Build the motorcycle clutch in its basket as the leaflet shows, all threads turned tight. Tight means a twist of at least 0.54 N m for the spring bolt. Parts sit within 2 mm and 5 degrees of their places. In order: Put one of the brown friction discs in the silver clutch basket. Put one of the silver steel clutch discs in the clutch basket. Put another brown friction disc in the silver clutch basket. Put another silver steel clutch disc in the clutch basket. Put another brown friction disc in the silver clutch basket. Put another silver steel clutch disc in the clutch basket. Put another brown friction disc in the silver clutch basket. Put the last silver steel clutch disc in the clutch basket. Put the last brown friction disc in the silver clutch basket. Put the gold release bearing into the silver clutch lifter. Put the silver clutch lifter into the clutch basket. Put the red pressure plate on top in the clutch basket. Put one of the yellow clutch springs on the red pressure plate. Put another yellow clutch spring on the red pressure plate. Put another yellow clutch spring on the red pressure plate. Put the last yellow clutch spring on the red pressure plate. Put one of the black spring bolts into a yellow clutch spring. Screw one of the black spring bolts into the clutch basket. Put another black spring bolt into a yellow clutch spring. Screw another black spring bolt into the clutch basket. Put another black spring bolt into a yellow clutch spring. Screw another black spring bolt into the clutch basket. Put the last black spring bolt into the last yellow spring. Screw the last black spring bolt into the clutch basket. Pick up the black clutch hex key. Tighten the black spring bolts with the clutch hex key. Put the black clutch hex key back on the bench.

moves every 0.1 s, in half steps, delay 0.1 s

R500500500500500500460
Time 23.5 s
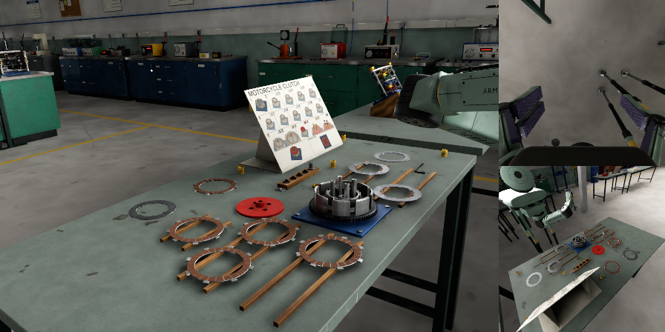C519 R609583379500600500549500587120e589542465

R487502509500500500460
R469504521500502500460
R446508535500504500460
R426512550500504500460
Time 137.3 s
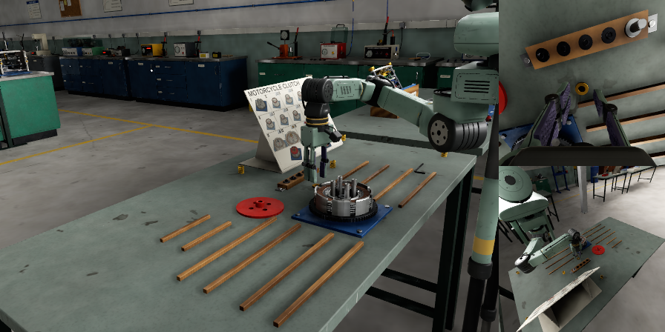C519 R548609545500600500581500559040e608559611

R500530500
R500516500
hold
hold
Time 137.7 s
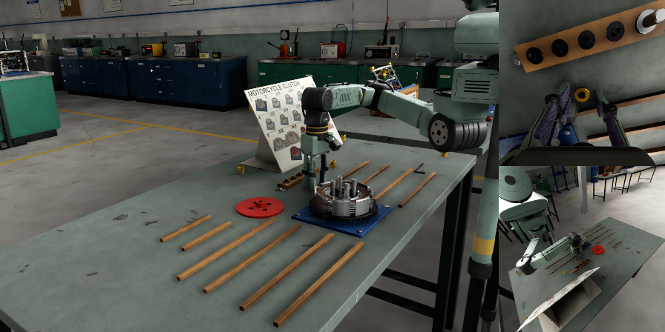C519 R548613545500600500581500559040e608563612

R500504500500500500490
R500504500500500500490
R500504500500500500490
R500504500500500500480
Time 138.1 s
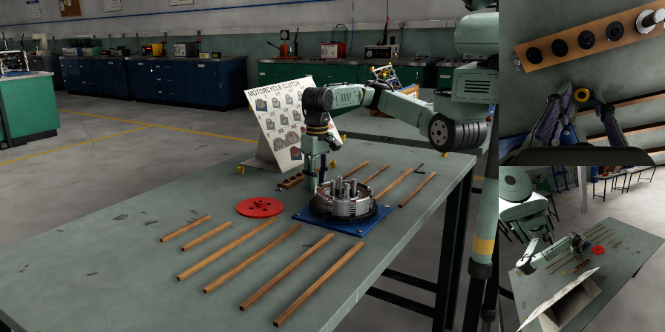C519 R548613545500600500581500559031e608562612

hold
hold
hold
hold
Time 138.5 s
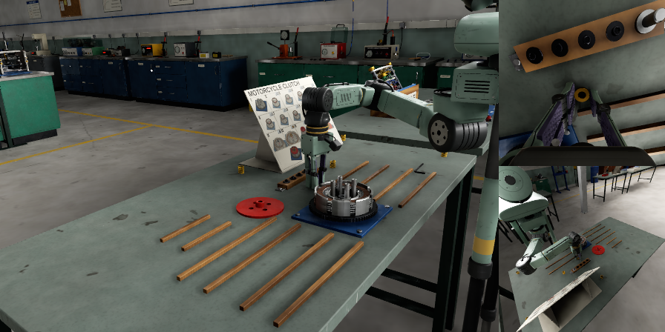C519 R548613545500600500581500559024e608562612

hold
hold
hold
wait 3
R500484502500502500500
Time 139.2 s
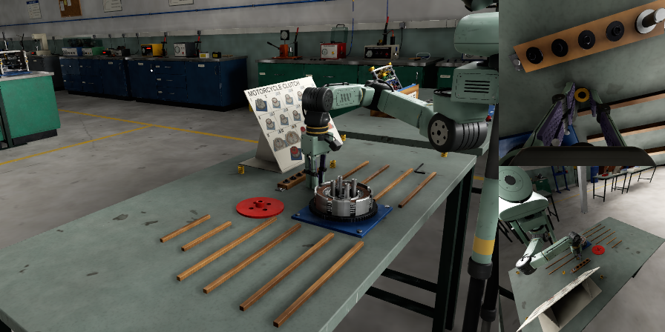C519 R548613545500600500581500559024e608562612

R500468508500508500500
R502464532500534500500e530474506
R506474558500560500500e551474512
R506478570498572500500e560478512
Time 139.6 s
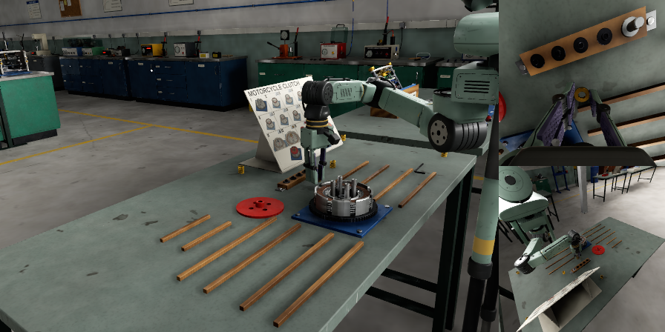C519 R548608550500600500590500544024e614558613

R506480570500574500500e555480509
R506480570500576500500e552480506
R507480572500576500500e554476503
R507480572500574500500
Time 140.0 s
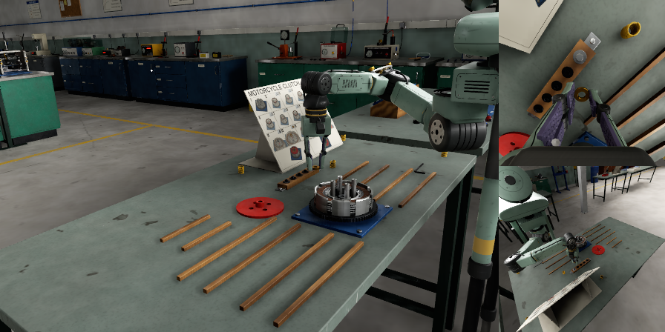C519 R549604564499600499600501495024e624555615

R506482568502570500500
R506484558502560500500
R504488542500544500500
R503494524500526500500
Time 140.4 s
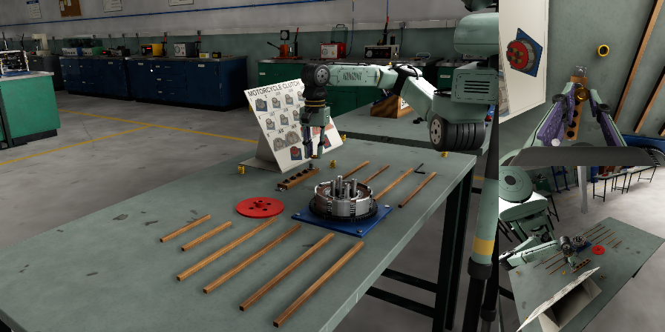C519 R550600578499600500585500447024e633551615

hold
hold
hold
hold
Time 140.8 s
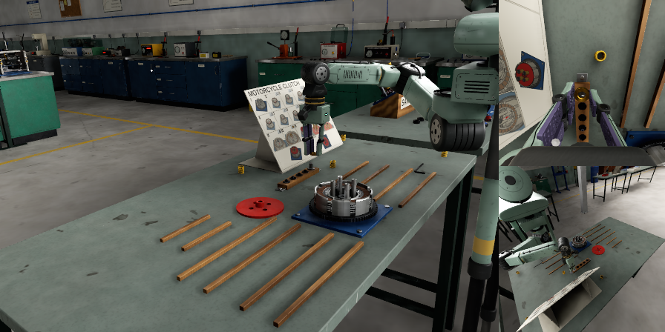C519 R551599581499600500578500437024e634550614

hold
hold
R492508489
R486518480
R484522481500500498500e477498499
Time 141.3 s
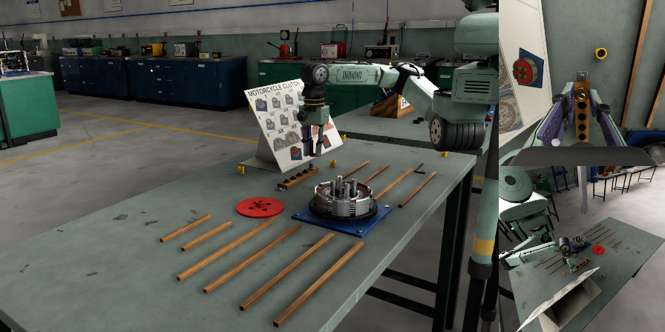C519 R550600580499600500578500437024e633550615

R487522484
R494522491
R499522496
R500522500
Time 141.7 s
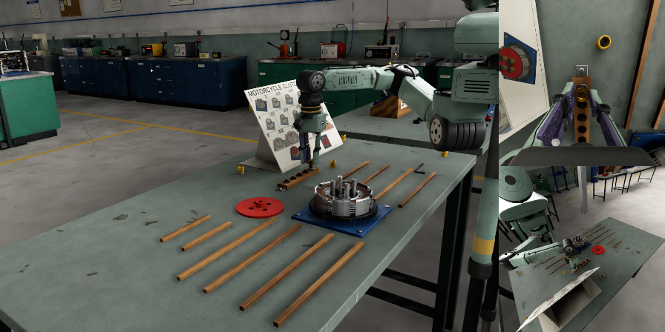C519 R548605577500600500578499437024e629551614

R500522500
hold
R500502500
hold
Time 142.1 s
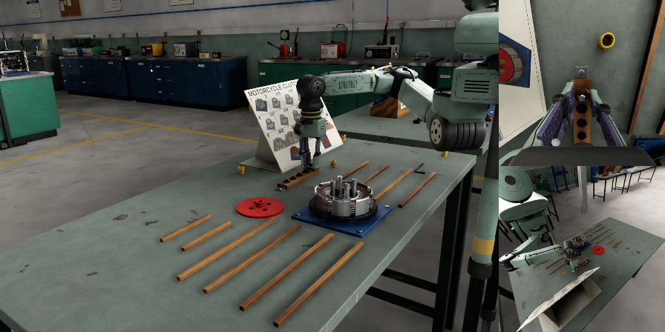C519 R548609577500600500578500437024e629553615

hold
hold
R500500500500500500510
R500500500500500500506
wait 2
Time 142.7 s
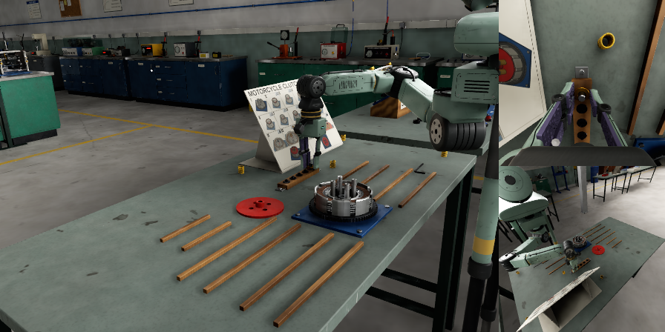C519 R548609577500600500578500437030e630553615

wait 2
R500498500
R500492500
R500490500
hold
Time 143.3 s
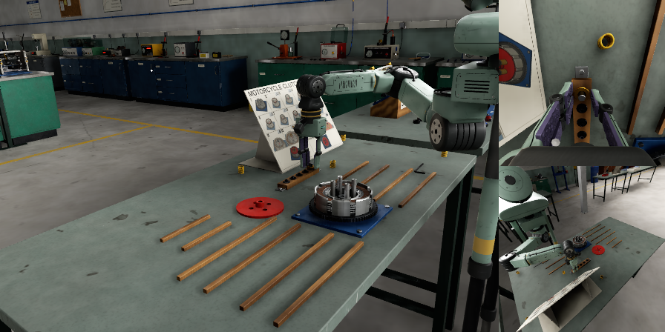C519 R548608577500600500578500437030e630552615

hold
R500500500500500500470
hold
hold
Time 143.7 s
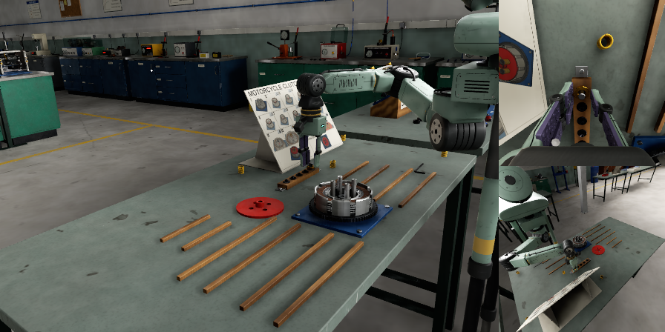C519 R548607577500600499578500437027e630552615

hold
hold
hold
hold
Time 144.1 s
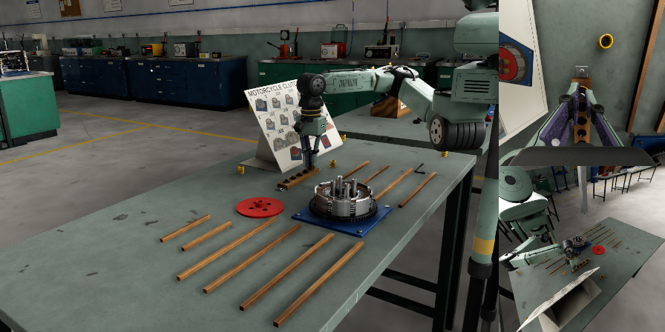C519 R548607577500600499578500437009e630552615

hold
hold
hold
hold
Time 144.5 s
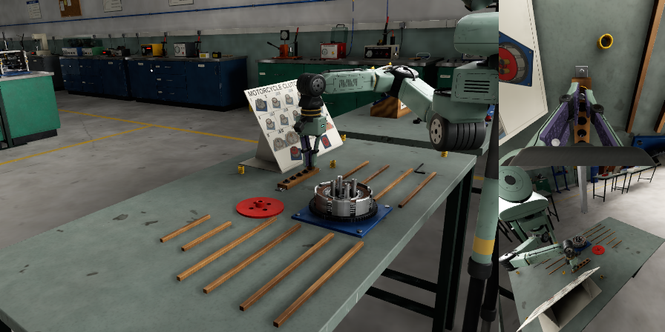C519 R548607577500600499578500437009e630552615

hold
R500480498500498500500
R500460492500492500500
R505454462500468500500
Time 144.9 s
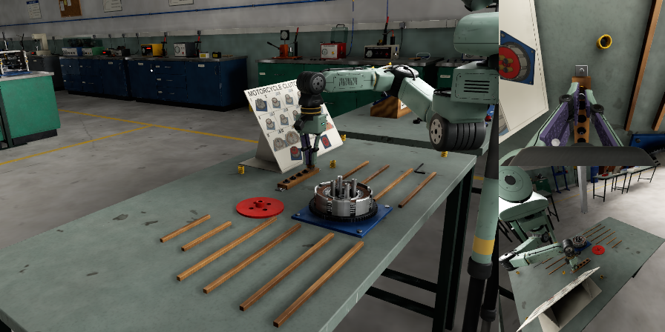C519 R548604577500600499579500438009e630552615

R508458427500442500500e470486492
R510466410502426500500e457490490
R511468404500418500500e449494488
R510468400500416498500
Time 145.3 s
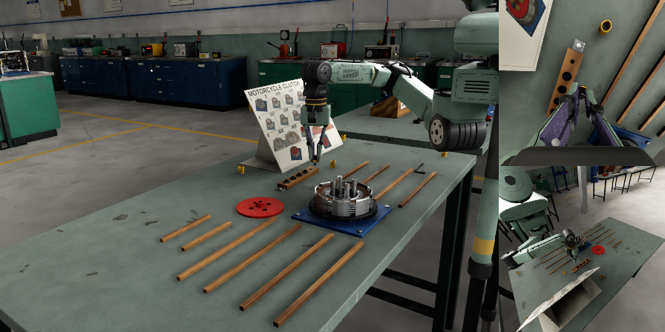C519 R550595558500600500599500488009e621548612

R510466400500416498500
R511468402498418498500
R511468402498418498500
R512470398500414500500
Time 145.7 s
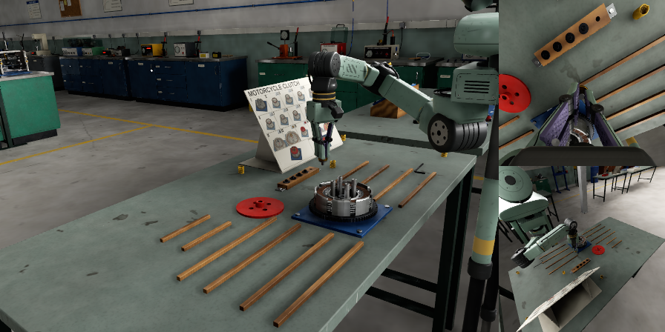C519 R552588539500600500591500542009e609548609

R510472398500416500500e415492454
R511478402500418498500e432470448
R511484402498418498500e437468443
R510490400498416500500e428488439
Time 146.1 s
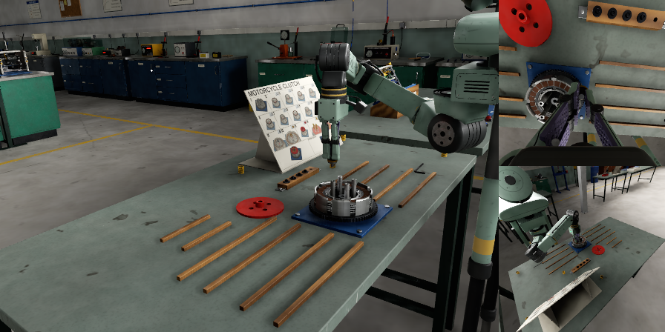C519 R555583517500600501546499589009e591545598

R510494408498422500500
R509498425498436500500
R506498448498456500500
R502498471498476500500
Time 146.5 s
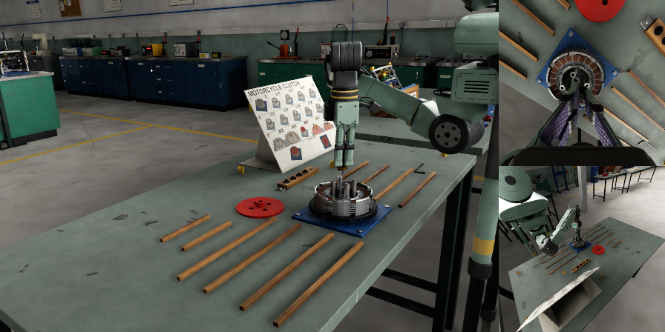C519 R557582497500600500492500600009e574544583

hold
R500500500500500500500
hold
hold
hold
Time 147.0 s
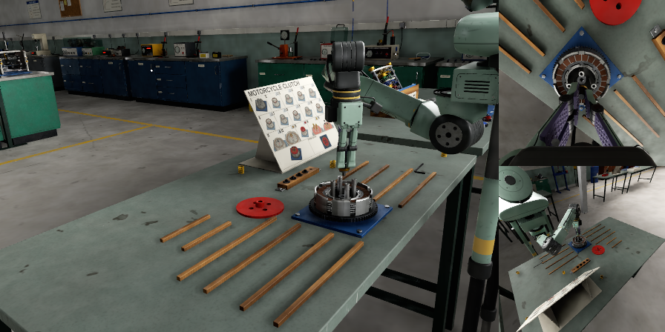C519 R557581496500600500489500599009e573544582

hold
R498516500
R498532500
R500536502
R500536502
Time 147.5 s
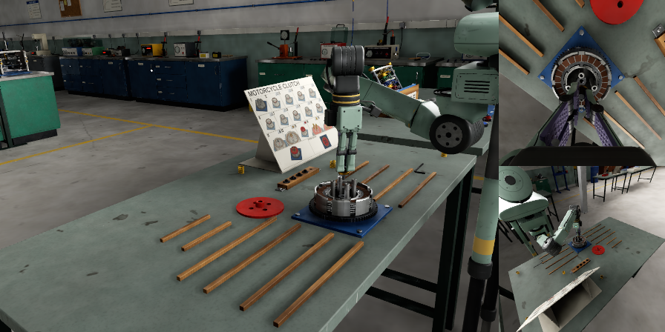C519 R557585496500600500489500599009e573546582

R500530500
R500524500
R500520500
R500522500
